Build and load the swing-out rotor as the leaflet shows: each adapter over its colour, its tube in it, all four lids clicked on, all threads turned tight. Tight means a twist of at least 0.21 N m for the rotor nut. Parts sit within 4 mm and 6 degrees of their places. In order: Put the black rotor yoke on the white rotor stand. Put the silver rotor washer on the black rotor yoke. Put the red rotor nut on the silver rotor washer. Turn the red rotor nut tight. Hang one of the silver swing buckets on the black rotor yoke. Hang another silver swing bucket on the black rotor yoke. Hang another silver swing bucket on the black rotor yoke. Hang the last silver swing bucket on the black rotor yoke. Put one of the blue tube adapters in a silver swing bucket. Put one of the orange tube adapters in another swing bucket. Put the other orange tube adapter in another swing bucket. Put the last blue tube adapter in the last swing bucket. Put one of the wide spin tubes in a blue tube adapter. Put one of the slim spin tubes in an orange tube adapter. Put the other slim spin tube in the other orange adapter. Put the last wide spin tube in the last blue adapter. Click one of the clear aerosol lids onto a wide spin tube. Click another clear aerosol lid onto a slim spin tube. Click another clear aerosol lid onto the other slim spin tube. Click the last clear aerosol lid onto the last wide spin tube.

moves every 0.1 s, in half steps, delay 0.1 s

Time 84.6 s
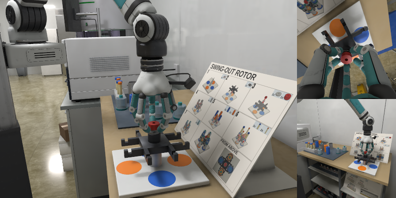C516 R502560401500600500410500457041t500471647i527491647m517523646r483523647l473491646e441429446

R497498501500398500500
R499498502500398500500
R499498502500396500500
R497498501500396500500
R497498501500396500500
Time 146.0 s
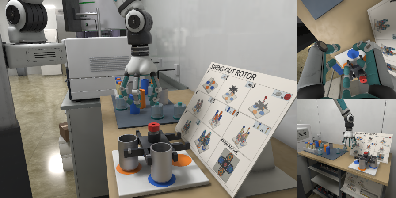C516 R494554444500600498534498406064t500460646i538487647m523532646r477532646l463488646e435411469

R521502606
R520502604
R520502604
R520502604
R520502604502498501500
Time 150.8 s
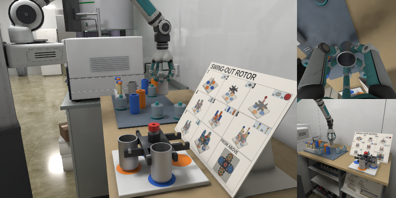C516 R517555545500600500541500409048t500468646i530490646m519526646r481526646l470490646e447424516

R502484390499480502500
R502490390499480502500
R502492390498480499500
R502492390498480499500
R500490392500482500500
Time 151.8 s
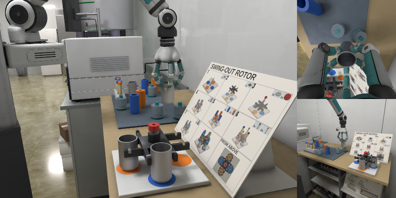C516 R519549485500600501571500430048t500468646i530490646m519526646r481526646l470490646e445416487

R501492392499480502500
R500492392499482502500
R501492392498482499500
R501492392498480499500
R499492393498480499500
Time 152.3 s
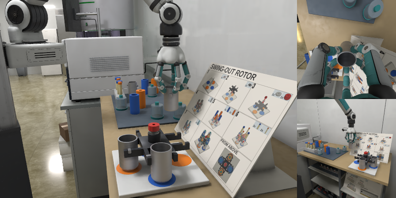C516 R520548455500600500583500444048t500468646i530490646m519526646r481526646l470490646e445418474

R499492393500482500500
R501492392500480500500
R501492392498480499500i479507490m488483491r512482490l521507490
R501494394498482499500
R499500402498482499500
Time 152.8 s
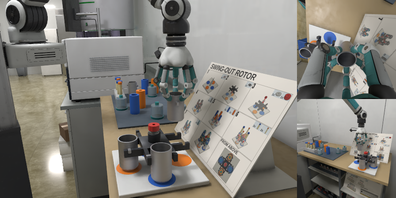C516 R520546425500600500592500461048t500468646i530490646m519526646r481526646l470490646e445424460

R498506415498484499500
R497514438498490499500
R498518462498494499500
R498512484
hold
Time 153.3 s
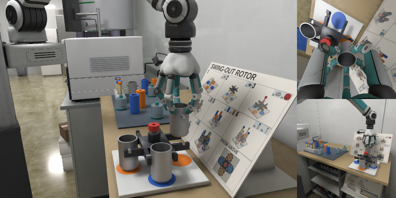C516 R520550405500600500596500473048t500468646i530490646m519526646r481526646l470490646e447433450

hold
hold
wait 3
R497496503
hold
hold
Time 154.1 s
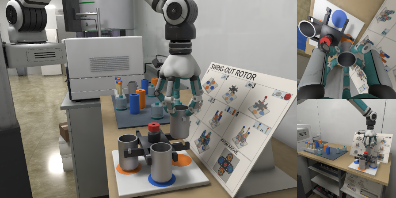C516 R520550404500600499596500473048t500468646i530490646m519526646r481526646l470490646e447433450

hold
R499502502502496501500
R499504502502494501500
R499504502500496500500
R499502502
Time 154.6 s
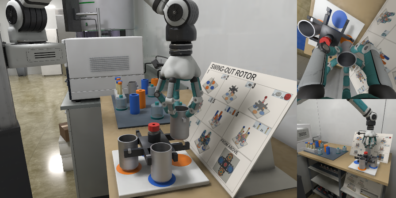C516 R521551404499600500597501476048t500468646i530490646m519526646r481526646l470490646e448434450

R497504501
R497508501
R497518501
R497528501
R497540501
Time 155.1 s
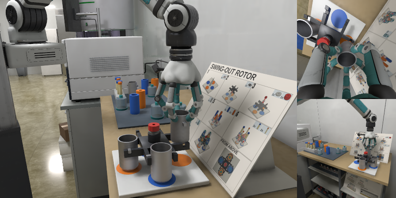C516 R521555405499600500597501476048t500468646i530490646m519526646r481526646l470490646e448435449

R498548499t500512495i484505493m491487494r509486493l516506493
R497546501t500504498i494502498m497495498r503495498l506502498
R497536501t500499500i501500500m500501500r500501500l499500500
R497526501
R497518501t500499500m500501500r500501500
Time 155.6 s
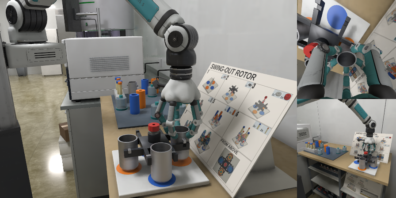C516 R521567405499600500597501476051t500467646i532490646m520527646r480527646l468489646e452442448

Ri500500499m501500500l499500500
R497500501t500497500i502499500m502502500r498502500l498499500
Rt500495500i505498500m503504500r497505500l495498500
Rt500495500i505498500r496506500
Ri506498501r496506501
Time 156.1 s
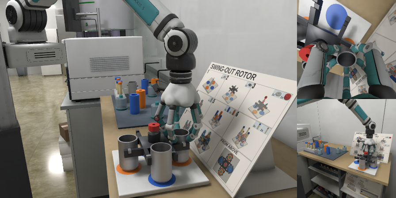C516 R521569405500600500597500476058t500463646i534489646m522530646r479529646l465488646e452444447

R497498501i505499501r496505501l497500501
R497494501i504499501l497500501
R497478503
R496456509i500500501r500499500l499500500
R490448539500502500500i498501500r502498500l501500500
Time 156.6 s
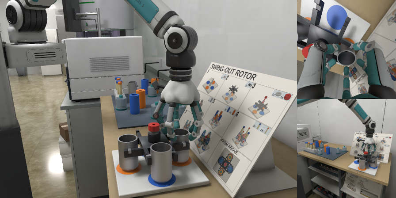C516 R521566405500600500597500476065t500460646i540487647m523531646r475535647l462488647e452443448

R481454572l501500500
R476468594500504500500
R472482603r501499500
R472492605502504501500
R472496605502506501500
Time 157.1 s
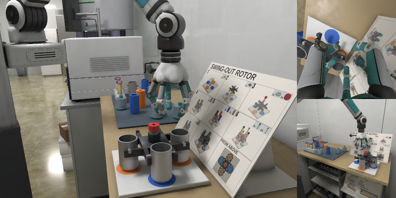C516 R515557427500600500596500473063t500460646i538488647m523531646r477532647l463488647e447427458

R473498606
R473498608500504500500
R471498607500504500500
R471498607502504501500
R472498605502504501500
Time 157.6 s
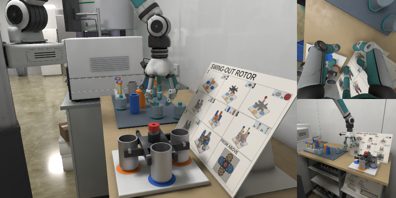C516 R508557457500600499595500469063t500460646i538488647m523531646r477532647l463488647e444418472

R472498605502504501500
R472498605500504500500
R472500605501504498500
R473498606503504499500
R472498605502504501500
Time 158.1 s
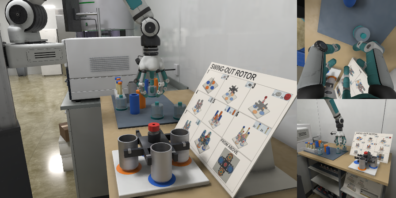C516 R502558486500600499594500465063t500460646i538488647m523531646r477532647l463488647e441413487

R472498605502504501500
R472500605502504501500
R473500606502504501500
R474500604502504501500
R472498603503504499500
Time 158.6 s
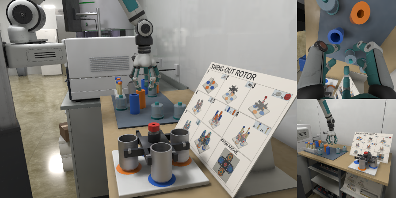C516 R495558516500600500592500462063t500460646i538488647m523531646r477532647l463488647e438411501

R472498603501504498500
R472500603500506500500
R474500604
R474500604502504501500
R474498604503504499500
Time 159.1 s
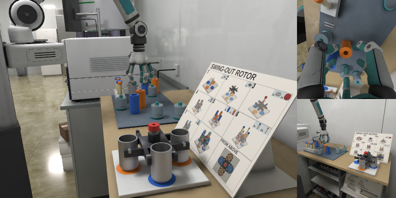C516 R487558548500600499590500457063t500460646i538488647m523531646r477532647l463488647e434413519

R474498604503504499500
R472498603502504501500
R472500603502504501500
R474500604502504501500
R475500602502504501500
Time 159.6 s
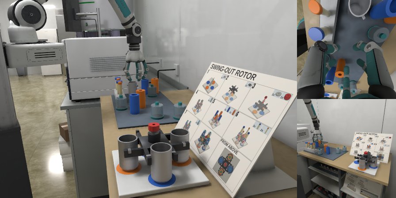C516 R481558575500600499589500454063t500460646i538488647m523531646r477532647l463488647e431417530

R475502602502504501500
R476508594503504499500
R479512582503504499500
R484518560
R489522537
